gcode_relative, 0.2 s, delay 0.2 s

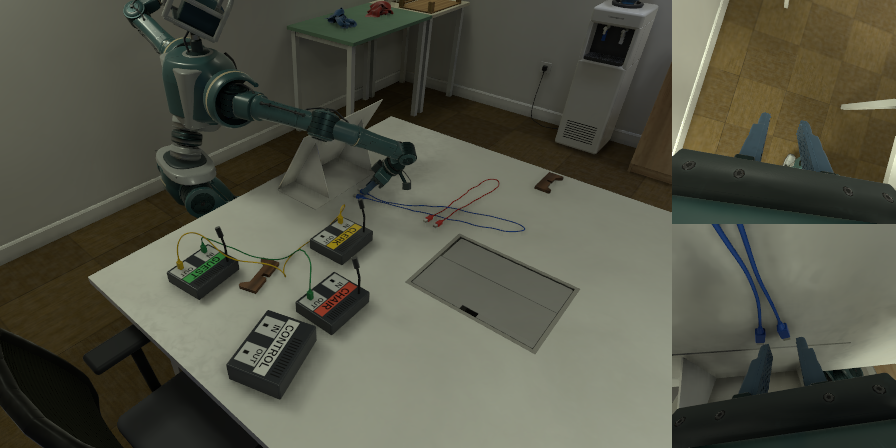R 402 -480 52, -32 52 -79, -84 -54 -1, 31. L 328 533 433, 39 14 -91, 34 -94 0, 35. Base. Camera -501 -1643 983, 44 67 -60, 83 -55 0

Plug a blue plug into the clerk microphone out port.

T1 G91 G1 X-2.5 Y4.5 Z-7.6 A0.0 B0.0 C0.0 S22.9
